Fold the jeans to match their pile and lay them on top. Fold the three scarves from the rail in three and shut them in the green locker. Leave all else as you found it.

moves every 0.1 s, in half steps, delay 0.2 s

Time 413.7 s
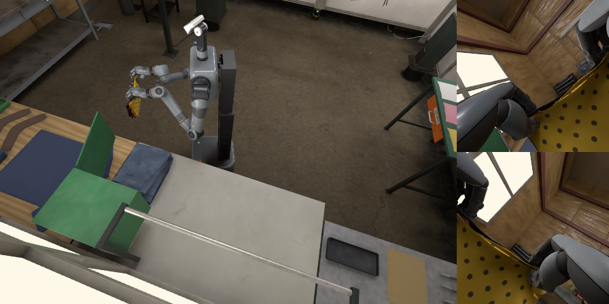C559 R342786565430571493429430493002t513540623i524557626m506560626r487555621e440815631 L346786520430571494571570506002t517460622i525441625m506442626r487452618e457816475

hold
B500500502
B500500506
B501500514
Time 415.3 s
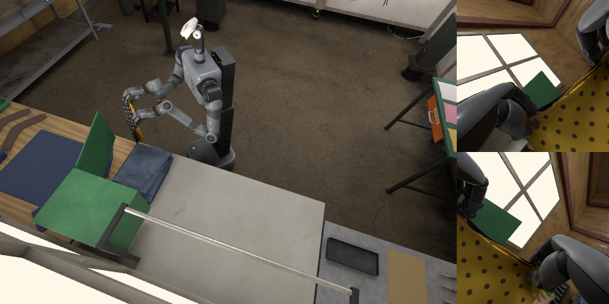C559 R346786505439571465438430464002t514540623i524557626m506560626r487555621e407815606 L368786466439571466562570535002t516460622i525442625m506442626r487452618e487815471

B507501577
B506501574
B506501569
B506500564
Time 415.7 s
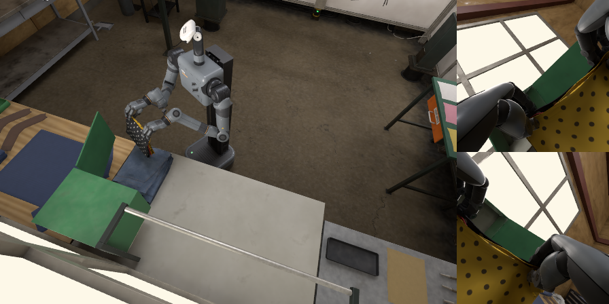C559 R359786473449571451449430451002t514540623i524557626m506560626r487555621e394815586 L390786441449571452552570549001t515460622i524442625m506442626r487452618e504815475

R499498502 B505500556
B504500549
R499500504 B504500540
L499498502 B503500532
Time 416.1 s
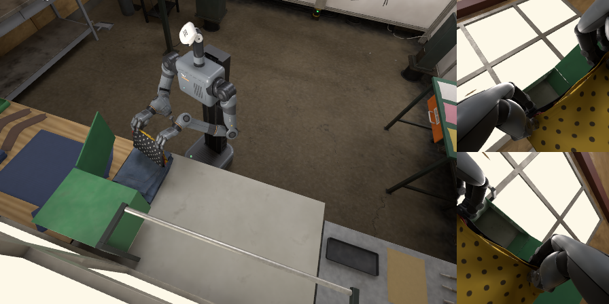C559 R375786451460571442460430441002t514540623i524557626m506560626r487555621e387815568 L412786425459571443541570558001t515460622i524442625m506442626r487452618e517815481

B502500522
L497500501 B501500513
R497498503 L497500503 B502500504
B511500500
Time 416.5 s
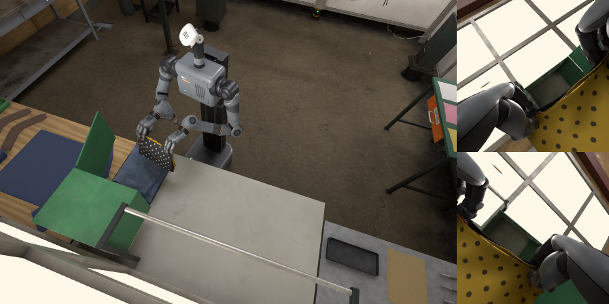C559 R385786440466571439466430437002t514540623i524557626m506560626r487555621e385815559 L424786418466571439535570562001t515460622i524442625m506442626r487452618e523815485

B525500499
B538500499
B549500499
B556500499
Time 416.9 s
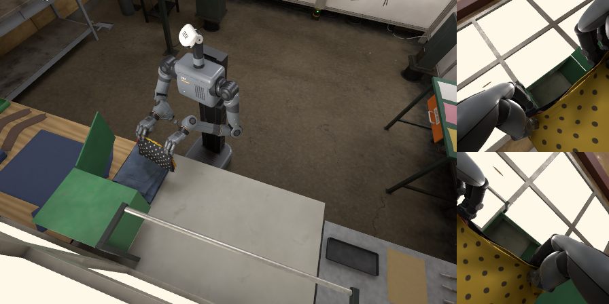C559 R384785437467571438467429438002t514540623i524557626m506560626r487555621e382815554 L423785416466571438534571562001t515460622i524442625m506442626r487452618e521816481

B559500500
B556500500
B551500500
B542500500
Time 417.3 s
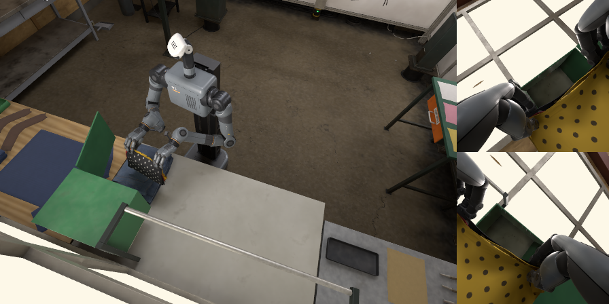C559 R371787414467571438466430437002t514540623i524557626m506560626r487555621e371815533 L411787393466571439534570563001t515460622i524442625m506442626r487452618e510816460

B531500500
B516500500
hold
hold
